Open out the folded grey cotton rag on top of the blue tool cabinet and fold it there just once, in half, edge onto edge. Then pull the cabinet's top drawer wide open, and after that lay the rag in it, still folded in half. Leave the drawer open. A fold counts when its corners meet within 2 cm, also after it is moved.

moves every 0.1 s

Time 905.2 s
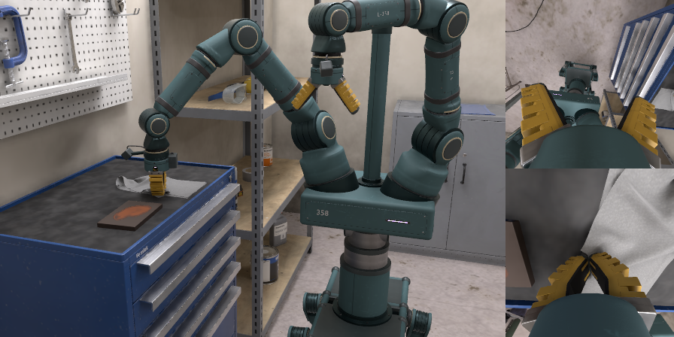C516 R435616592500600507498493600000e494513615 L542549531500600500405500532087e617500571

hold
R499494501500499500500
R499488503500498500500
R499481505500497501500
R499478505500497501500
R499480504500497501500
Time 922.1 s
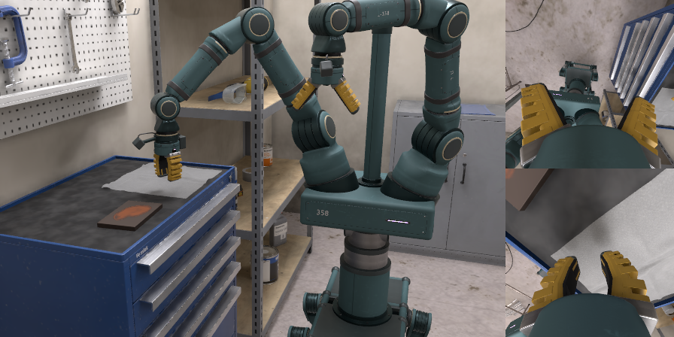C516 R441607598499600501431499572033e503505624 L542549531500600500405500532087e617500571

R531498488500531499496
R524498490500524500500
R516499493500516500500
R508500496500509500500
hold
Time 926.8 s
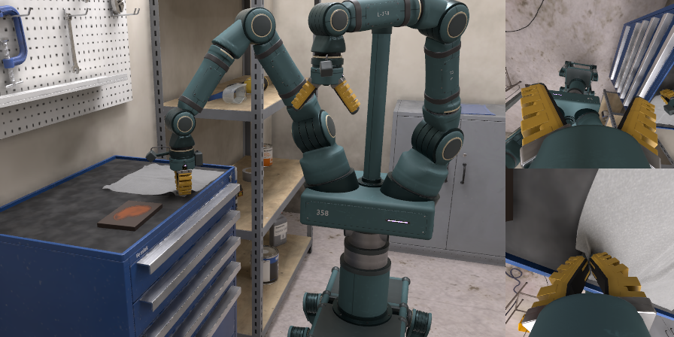C516 R453616593500600500468500595000e503505619 L542549531500600500405500532087e617500571

hold
R500490501500505500500
R501478504500509500500
R503466509500514501500
R504459513500518500500
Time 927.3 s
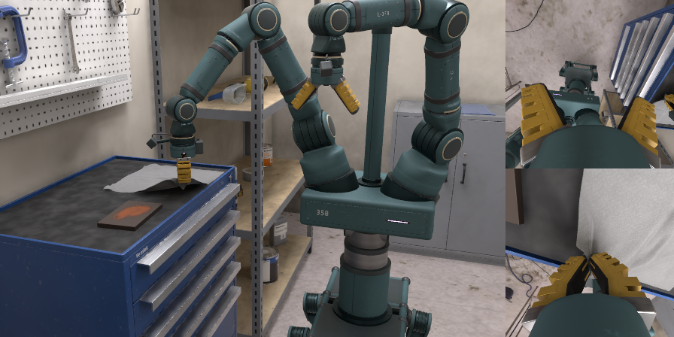C516 R453606595500600500483500599000e507502626 L542549531500600500405500532087e617500571

R505458520500521500500
R506461527501522500500
R509468535501522500500
R511475540500523499500
R512486543500523499500e518507551
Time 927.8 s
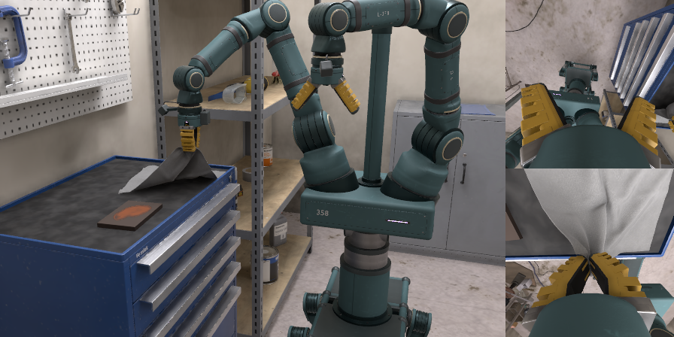C516 R458589612500600500523500597000e516501656 L542549531500600500405500532087e617500571

R512495546501524500500
R512507544501523500500
R511515541500522500500
R508518531500518500500
R505515522500513499500
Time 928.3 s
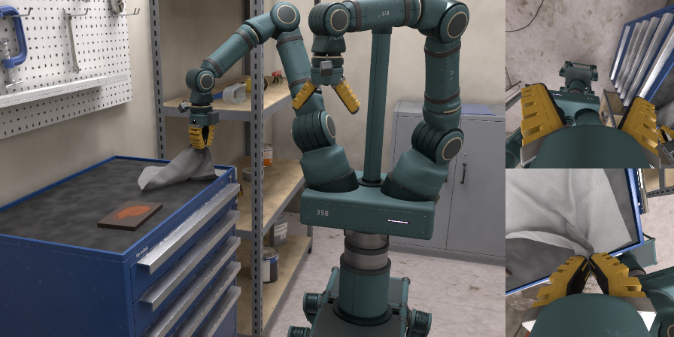C516 R463593631499600500555500583000e525503671 L542549531500600500405500532087e617500571

R503508511
R501503504501502500500
hold
R500500499500500500500
hold
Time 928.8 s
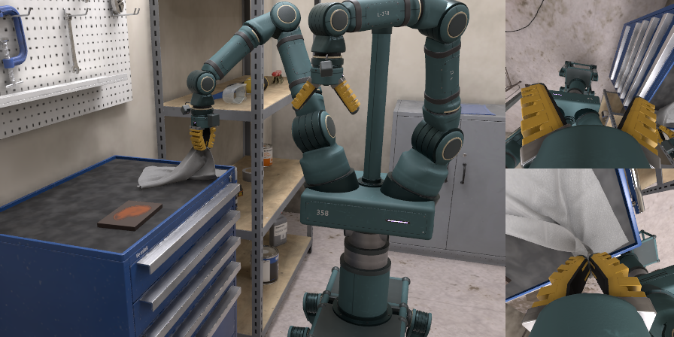C516 R464595634500600500560500580000e526503670 L542549531500600500405500532087e617500571

hold
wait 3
R504508504500503500500
R509516508500506500500
R512524511500507500500e500500499
R512528511500508500500e497499495
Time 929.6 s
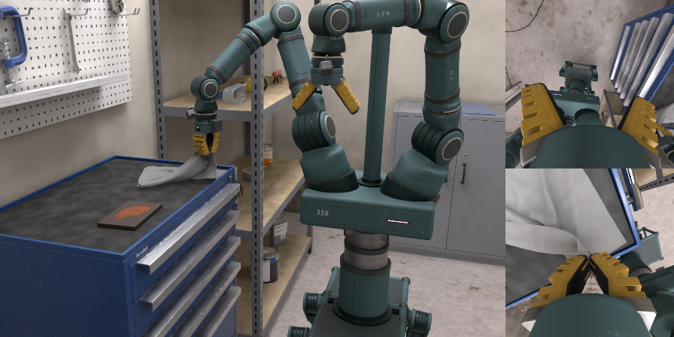C516 R467601636500600500565500576000e526503670 L542549531500600500405500532087e617500571

R510528509500507500500e492498490
R508527507500505500500
R505524504500504500500
R504520503
R502511502
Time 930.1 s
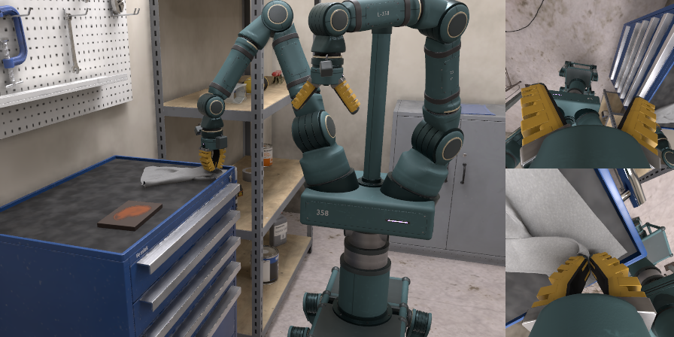C516 R470614640500600500572500570000e520501662 L542549531500600500405500532087e617500571

R501503501500500501500
hold
R500500500
R499500500500500500522
hold
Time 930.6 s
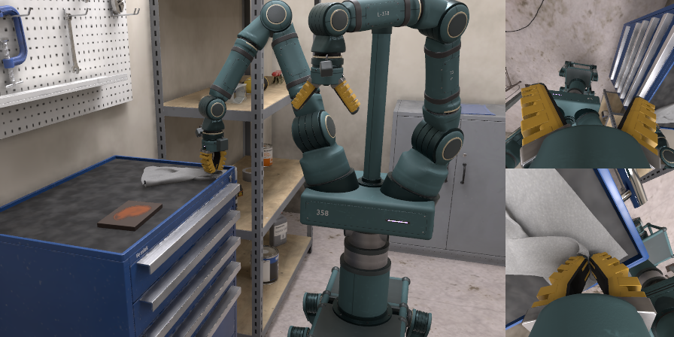C516 R471615640500600500572500570000e520501662 L542549531500600500405500532087e617500571

hold
hold
hold
hold
hold
